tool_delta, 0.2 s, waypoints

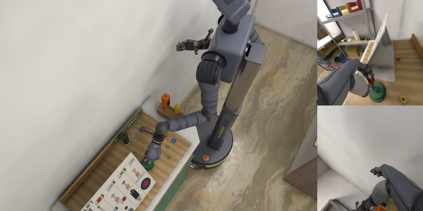R 150 1121 1058, -34 -28 -90, -91 -15 39, 96, tips 15 -12 123, 21 106 124, 4 106 125, -13 107 122, -28 104 102. L -105 1344 451, -38 93 3, 8 0 100, 14, tips 15 -33 124, 23 -62 125, 4 -62 125, -10 -41 57, -22 -41 52. Camera 1500, -2 86 51, 100 2 0

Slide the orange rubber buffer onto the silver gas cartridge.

L497500506500500500486t504468485i498517493m501517492r500499498l500500500
